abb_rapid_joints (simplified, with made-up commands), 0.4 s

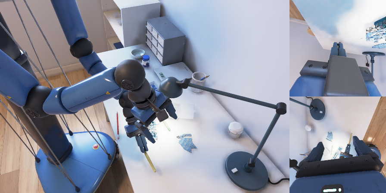R joints -16 25 97 2 -99 -139, 624 -57 1070, 38 14 -92, -36 -89 -28, 94. L joints -20 5 67 27 -32 142, 541 -10 802, 54 -46 -71, 64 76 0, 6. Torso joints 785. Camera 727 -425 1591, -28 64 -71, 92 40 0
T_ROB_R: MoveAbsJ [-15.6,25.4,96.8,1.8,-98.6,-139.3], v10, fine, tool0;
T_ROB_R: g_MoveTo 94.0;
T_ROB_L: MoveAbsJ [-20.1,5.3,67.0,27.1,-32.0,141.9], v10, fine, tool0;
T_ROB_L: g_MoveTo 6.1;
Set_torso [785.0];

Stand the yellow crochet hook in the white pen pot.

T_ROB_R: MoveAbsJ [-15.6,25.4,96.8,1.7,-98.7,-139.3], v10, fine, tool0;
T_ROB_L: MoveAbsJ [-20.0,5.1,67.8,27.0,-32.5,142.2], v10, fine, tool0;
T_ROB_L: g_MoveTo 0.0;
